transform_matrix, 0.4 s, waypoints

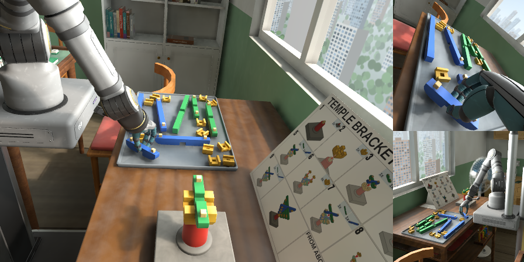R 334 -18 39, -9 9 -99, 62 79 1, 12, tips 13 27 104, 20 52 105, 5 52 106. Base. Camera 398 -684 493, 11 85 -51, 99 -7 10
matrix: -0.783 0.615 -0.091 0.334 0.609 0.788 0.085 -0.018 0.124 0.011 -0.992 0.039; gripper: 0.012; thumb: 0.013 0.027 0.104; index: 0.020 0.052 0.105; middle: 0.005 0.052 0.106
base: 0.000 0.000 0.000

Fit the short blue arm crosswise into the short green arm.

matrix: -0.550 0.833 -0.060 0.368 0.826 0.553 0.108 -0.071 0.123 0.010 -0.992 0.099; gripper: 0.000; thumb: 0.015 0.052 0.094; index: 0.018 0.039 0.100; middle: 0.004 0.039 0.099
